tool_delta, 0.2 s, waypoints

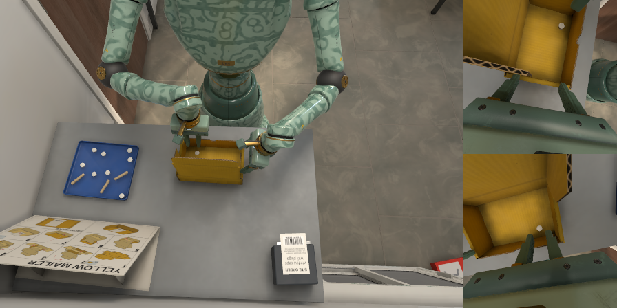R -132 935 418, -2 98 -18, -100 0 7, 24. L 37 952 369, -44 90 3, 8 0 100, 79. Base. Camera 1029, -1 93 37, 100 1 0

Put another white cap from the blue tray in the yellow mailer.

R502547485500499500503 L495501510499498499501 B500500500
